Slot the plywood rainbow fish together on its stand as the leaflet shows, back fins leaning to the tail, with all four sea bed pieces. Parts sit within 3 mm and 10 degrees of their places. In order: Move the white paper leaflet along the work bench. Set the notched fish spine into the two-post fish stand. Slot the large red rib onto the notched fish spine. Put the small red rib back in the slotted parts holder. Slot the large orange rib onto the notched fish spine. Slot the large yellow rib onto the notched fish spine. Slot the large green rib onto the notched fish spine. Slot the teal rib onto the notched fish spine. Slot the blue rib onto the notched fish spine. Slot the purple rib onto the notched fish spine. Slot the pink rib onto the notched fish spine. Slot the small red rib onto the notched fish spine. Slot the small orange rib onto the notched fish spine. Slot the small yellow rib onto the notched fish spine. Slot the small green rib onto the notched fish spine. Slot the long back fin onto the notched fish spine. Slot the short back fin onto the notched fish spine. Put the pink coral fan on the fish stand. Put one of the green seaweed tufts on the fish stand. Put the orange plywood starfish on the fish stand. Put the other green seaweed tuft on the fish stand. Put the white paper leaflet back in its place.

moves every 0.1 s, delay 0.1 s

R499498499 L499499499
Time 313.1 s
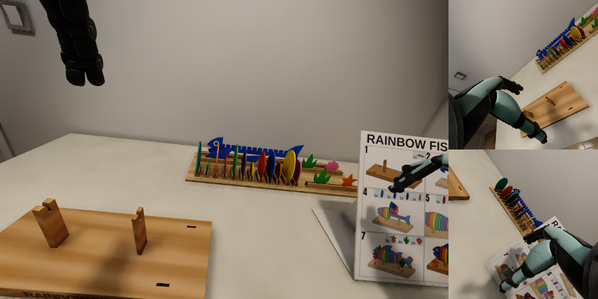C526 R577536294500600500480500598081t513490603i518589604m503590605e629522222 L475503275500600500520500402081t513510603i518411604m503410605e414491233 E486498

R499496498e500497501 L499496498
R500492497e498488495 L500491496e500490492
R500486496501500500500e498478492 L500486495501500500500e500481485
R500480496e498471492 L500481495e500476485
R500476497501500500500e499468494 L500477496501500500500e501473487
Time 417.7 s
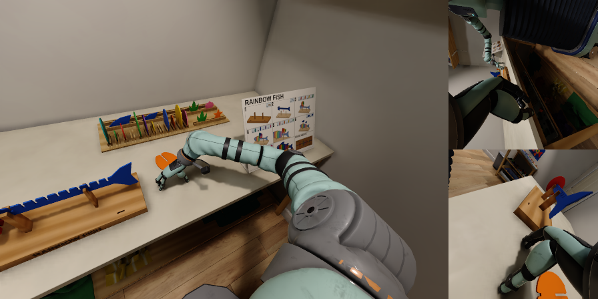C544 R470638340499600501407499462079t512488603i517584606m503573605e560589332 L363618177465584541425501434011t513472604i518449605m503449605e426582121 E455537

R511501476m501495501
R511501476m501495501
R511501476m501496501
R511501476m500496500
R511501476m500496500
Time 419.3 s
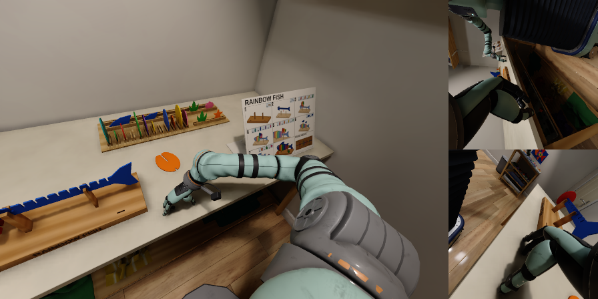C544 R479638319499600500408500462070t512488603i517585605m504555604e572589328 L363618177465584541425501434011t513472604i518449605m503449605e426582121 E455537

Rm500497501
Rm500496500
Rm500496500
Rm500496500
Rm500496501
hold
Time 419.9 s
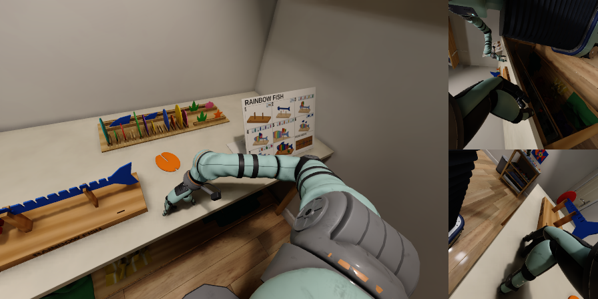C544 R479638319499600500408500462067t513488603i517586605m504549604e572589328 L363618177465584541425501434011t513472604i518449605m503449605e426582121 E455537

Rm500497501
Rm500496500
Rm500496500
Rt500501501i500501500m500501501
Rt500503501i500499500m500502500
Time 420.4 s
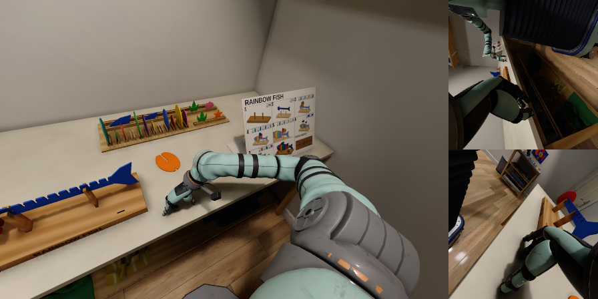C544 R479638319499600500408500462065t513488603i517586605m504544604e572589328 L363618177465584541425501434011t513472604i518449605m503449605e426582121 E455537

hold
Rt500506502i500496501m500498501
Rm500498501
R501499500i500496501m500501502
R502497500t500505501i500496500m499515503
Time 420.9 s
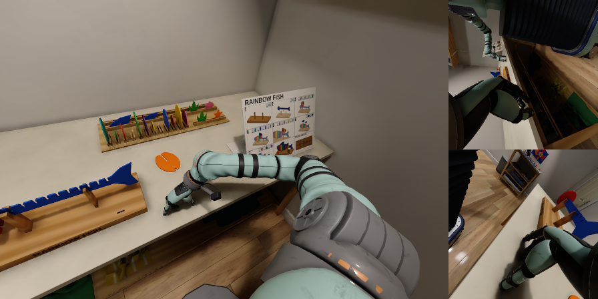C544 R479638319500600500408500462058t513493604i517584606m504543604e572589328 L363618177465584541425501434011t513472604i518449605m503449605e426582121 E455537

R502489501t500507500i501496499m500526502
R500478502t500507500i501496500m500528501
R496475511500501500500i500497499m500518499
R490481527500504500500i500498500m500513499
R486489539500507500500m500507499
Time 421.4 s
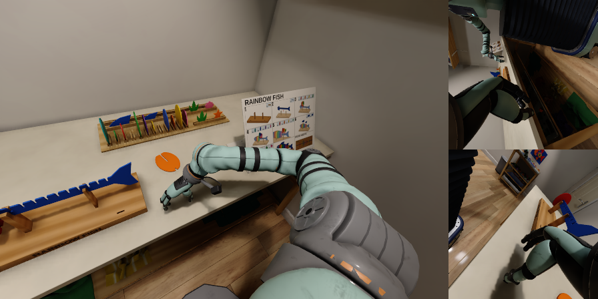C544 R478630321500600500407500463060t513501605i518578606m503570607e572584330 L363617177465584541425501434011t513472604i518449605m503449605e426582121 E455537

R484495544500508501500
R483498545500508501500
R483499546500508500500
R483498546500507500500
R483498546501507501500
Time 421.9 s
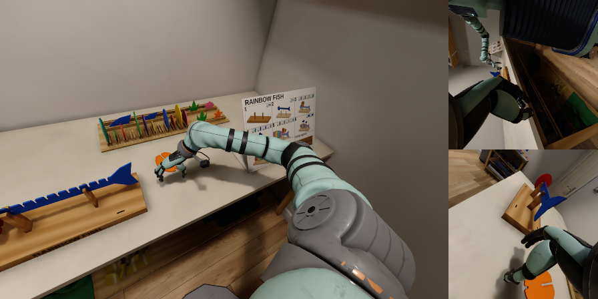C544 R469628345500600499403500476063t513502605i518577605m503577606e562583335 L363617177465585541425501434011t513472604i518449605m503449605e426582121 E455537

R483499546501508501500
R483500546501508501500
R484501543501507501500
R485503537501506500500
R486505530
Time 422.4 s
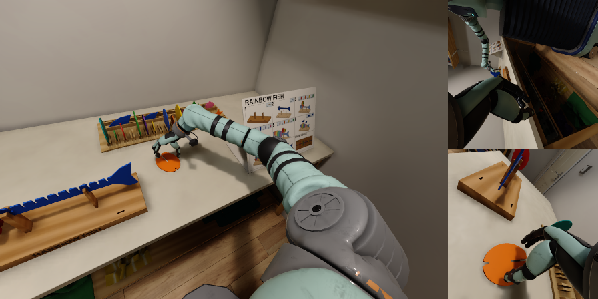C544 R460628370498600499401498489063t513502605i518577605m503577606e545582337 L363618177465585541425501434011t513472604i518449605m503449605e426582121 E455537

R488507524
R493506516
R498503506
hold
hold
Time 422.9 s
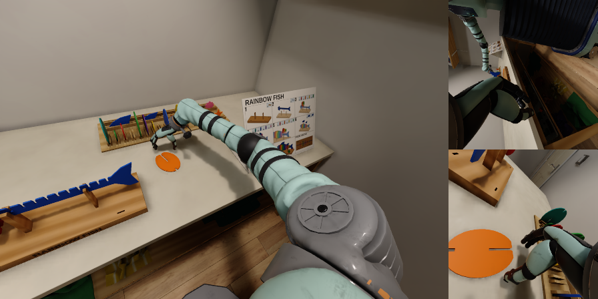C544 R454631381499600499400499492063t513502605i518577605m503577606e531581337 L363618177465585541425501434011t513472604i518449605m503449605e427582121 E455537

hold
hold
R501505499501500499500
R500511498
R500512498500500499500
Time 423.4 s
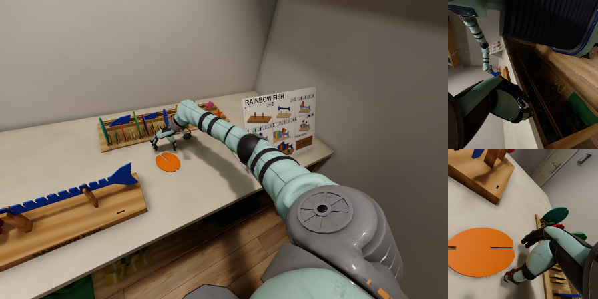C544 R454633381500600500400500492063t513502605i518577605m503577606e531582337 L363618177465585541425501434011t513472604i518449605m503449605e427582121 E455537

R501510499
R501506500
R502502499
R502500497
R503500496
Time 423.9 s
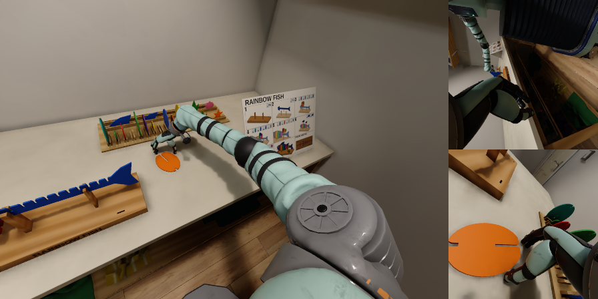C544 R454637381500600500400500492063t513502605i518577605m503577605e529583336 L363618177465584541425501434011t513472604i518449605m503449605e427582121 E455537

R504500495
R505500494
R504500496
hold
hold
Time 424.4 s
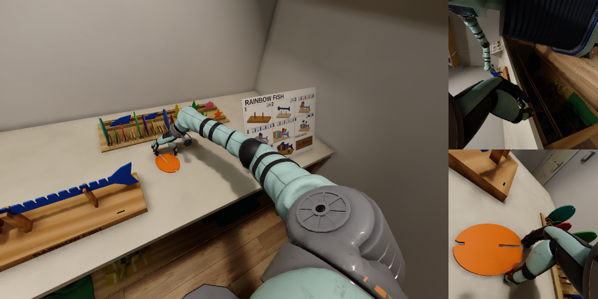C544 R455637379500600500400500492063t513502605i518577605m503578605e533585336 L363618177465584541425501434011t513472604i518449605m503449605e426582121 E455537

R505500491t500501500i500499500
R508500483
R511500479
R511500477t500501500i500499500
R511500476
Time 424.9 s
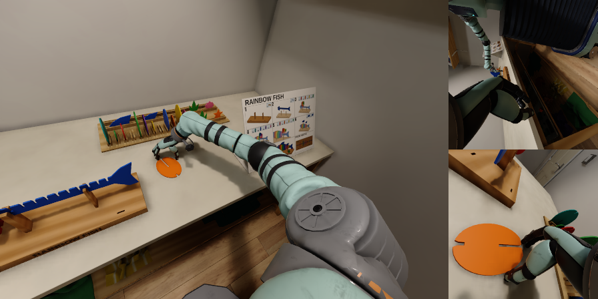C544 R458637372500600501400500492062t513502605i518576605m503578605e540586336 L363618177465584541425501434011t513472604i518449605m503449605e426582121 E455537

R511500476t500501500m500499500
R511500476t500501500
R511500476
R511500477
R511500477
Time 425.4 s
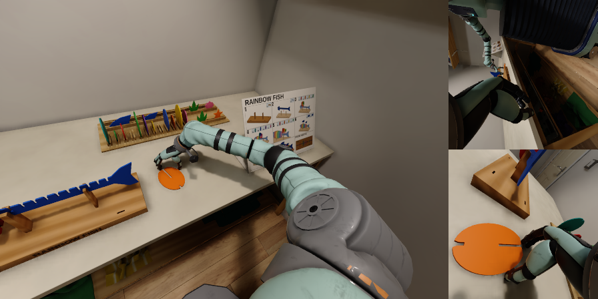C544 R463637359500600501400500492061t513503605i518576605m503577605e552587334 L363618177465584541425501434011t513472604i518449605m503449605e426582121 E455537

R511500476
R511500476t500499500
R512500477i500501500
R511500477
R511500477
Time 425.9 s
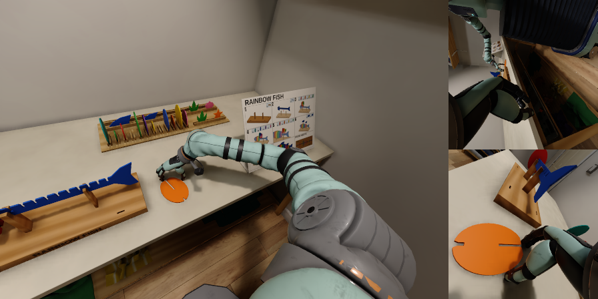C544 R469637347500600501400500492062t513503605i518576605m503577605e561587332 L363618177465584541425501434011t513472604i518449605m503449605e426582121 E455537

R511500476
R511500476
R511500477t500501500i500499500
R510500479m501499500
R509500482
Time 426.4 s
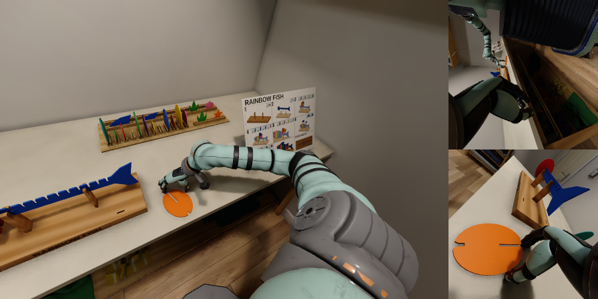C544 R474637334500600501400500492062t513503605i518576605m503578605e569587330 L363618177465584541425501434011t513472604i518449605m503449605e426582121 E455537

R506499489
hold
hold
Rt500499500
R501500499
R503500495i500501500
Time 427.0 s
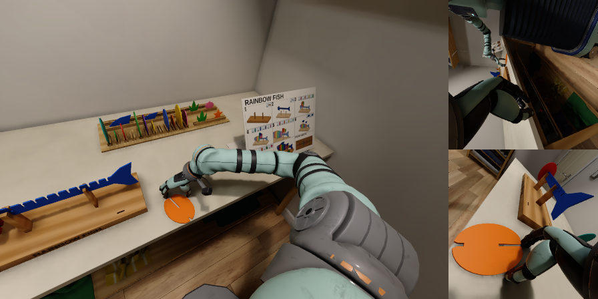C544 R476637330500600500400500492061t513503605i518576605m504577605e571587329 L363618177465584541425501434011t513472604i518449605m503449605e426582121 E455537

R506499490t500499500m500501501
R508499488e507503495
R509500487
R508500487
R507500489
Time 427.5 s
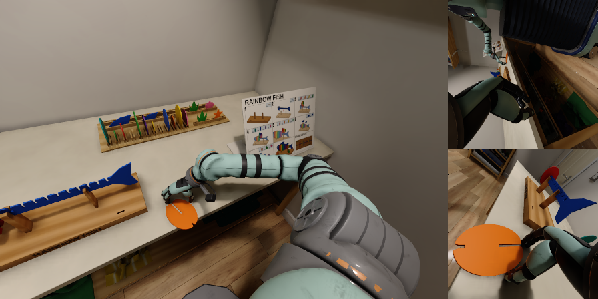C544 R479637325500600500400500492063t513502605i518577605m503578605e574588327 L363618177465584541425501434011t513472604i518449605m503449605e426582121 E455537

R505500493m501499500
hold
R501499501m501498500
R500496503
R499488504
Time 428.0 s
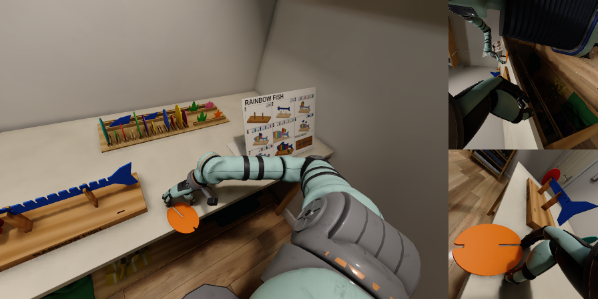C544 R480637323500600500400500492063t513502605i518577605m504577605e576587326 L363618177465585541425501434011t513472604i518449605m503449605e426582121 E455537

R499479504
R499468503m499500500
R499461502
R500463500
R501470500
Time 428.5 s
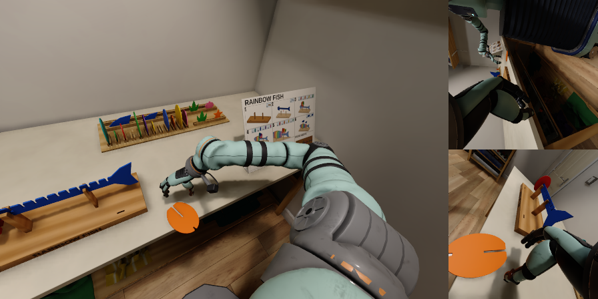C544 R479622324501600501400501492062t513502605i518577605m503577606e575579331 L363618177465584541425501434011t513472604i518449605m503449605e426582121 E455537

R501483500
R501494500
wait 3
Rt500498500i500502500m500501500
Rt500494500i500505500m500504500
Rt500493500i500510500m500509500
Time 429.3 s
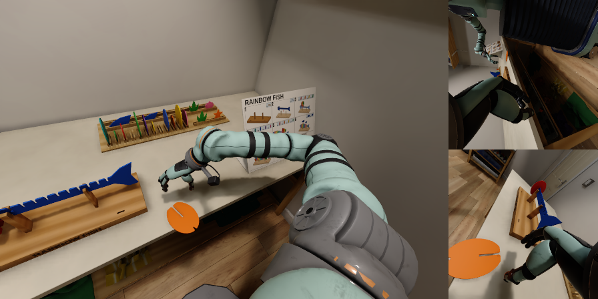C544 R479616325501600500400501492063t513502605i518577605m503577606e575574333 L363618177465584541425501434011t513472604i518449605m503449605e426582121 E455537

Rt500490499i500510499m500510500
Rm500509500
Rt500495498
Ri500501500
hold
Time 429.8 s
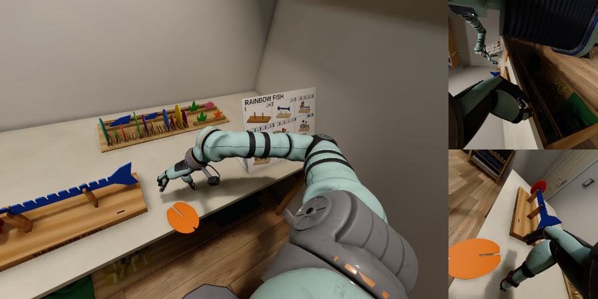C544 R479617325501600500400501492081t513491604i518589604m503588606e575574333 L363618177465585541425501434011t513472604i518449605m503449605e426582121 E455537

R501498499t500499500 L501498500
R501492499e500489501 L501492500e500494499
R501483500501500501500e500473502 L501483499e500486499
R502476500e500464501 L502477499501500501500e500480498
R502474499e499464501 L502474499e499477498
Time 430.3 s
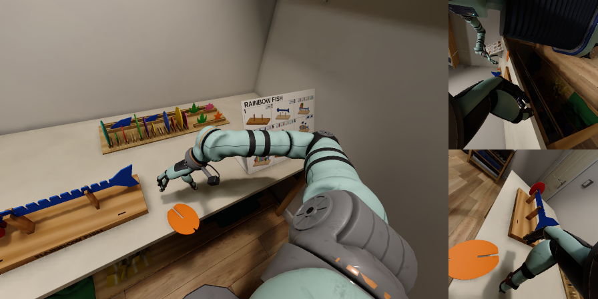C543 R478616325500600501400500492081t513489603i518588605m503589606e574571335 L362617178465584541425501434011t513472604i518449605m503449605e425582121 E455537

R501476499e498468500 L501475499500500500500e498477499
R501480500e498473499 L500479500e498479500
R500486501499500500500e498478498 L500485501499500500500e499483501
Re498486499 Le499490502
R501499500
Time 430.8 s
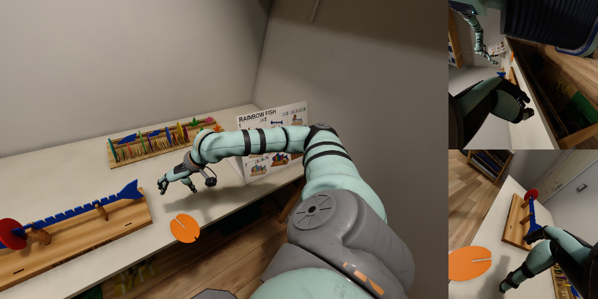C541 R473617330500600501400500491081t513489603i518588605m503589606e568567340 L357619183465584541425501434011t513472604i518449605m503449605e420584126 E455537

hold
R501498500500500500500 L501498500500500500500
hold
hold
R501498499 B498499493
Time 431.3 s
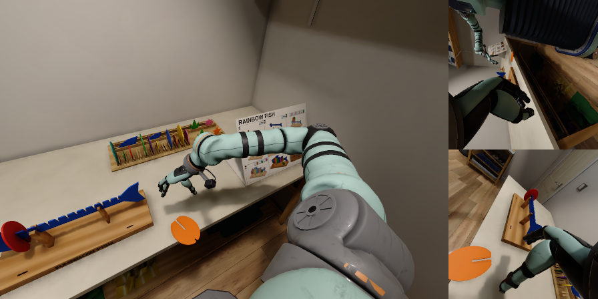C541 R472619331500600500400500491081t513489603i518588605m503589606e568567340 L357620183465584540425501434011t513472604i518449605m503449605e420584126 E455537

B495496480
B492493466
B489491453
B486489443
B484488435
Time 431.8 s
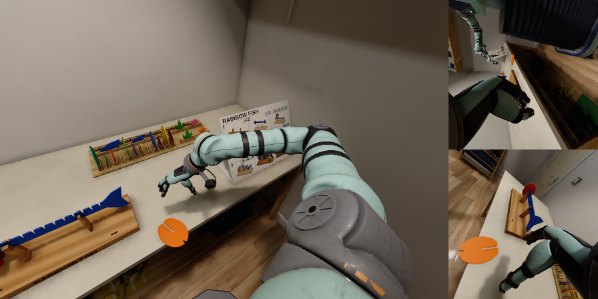C541 R473619331500600500400500491081t513489603i518588605m503589606e569567340 L357620183465584541425501434011t513472604i518449605m503449605e421584126 E455537

B483487430
B483487429
B484488431
B485489436
B486490444
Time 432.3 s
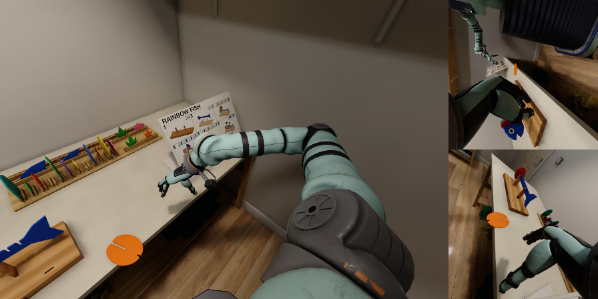C541 R472619331500600500400500491081t513489603i518588605m503589606e567567340 L357620183465584540425501434011t513472604i518449605m503449605e420584126 E455537

B489491456
B493494469
B496497483
hold
hold
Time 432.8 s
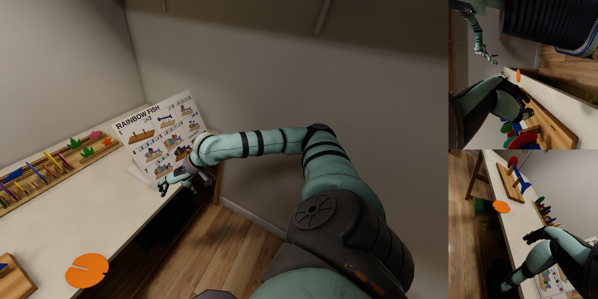C541 R472619331500600500400500491081t513489603i518588605m503589606e566567340 L357620183465584540425500434011t513472604i518449605m503449605e419584126 E455537

hold
hold
hold
hold
hold
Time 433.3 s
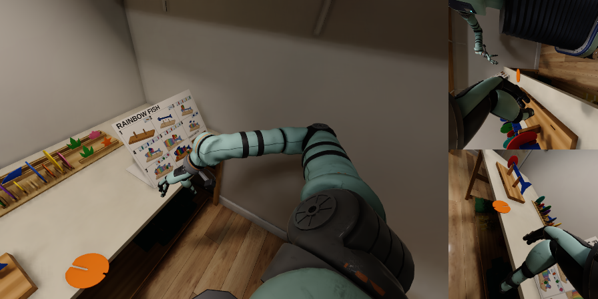C541 R472619331500600500400500491081t513489603i518588605m503589606e568567340 L357620183465584541425501434011t513472604i518449605m503449605e420584126 E455537

hold
E502500
E516500
E541500
E572500
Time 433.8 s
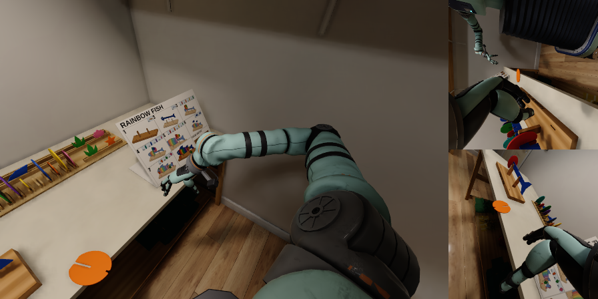C541 R476619332500600500400500495081t513489603i518588605m503589606e572567338 L355620188466584542423501436011t513472604i518449605m503449605e417584129 E457537

E603500
E629500
E645500
E651500
E646500
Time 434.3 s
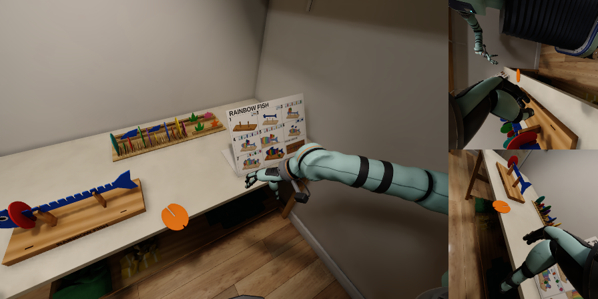C543 R541618326500600500416500554081t513489603i518588605m503589606e622566275 L359619279497584554400501493011t513472604i518449605m503449605e375584195 E493537

E631500
E606500
E574500
hold
hold
